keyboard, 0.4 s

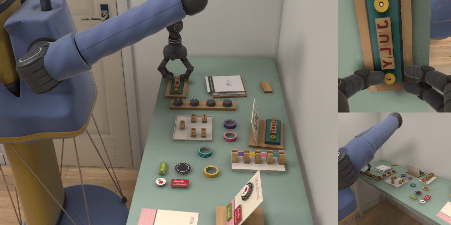R -2 963 1832, 0 100 0, -97 0 23, 31, tips 0 -29 159, 15 25 160, -15 26 160. Base. Camera 985, -2 53 85, 100 4 0

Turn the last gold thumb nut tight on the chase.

> d28 w7 x3 thumb 0 1 0
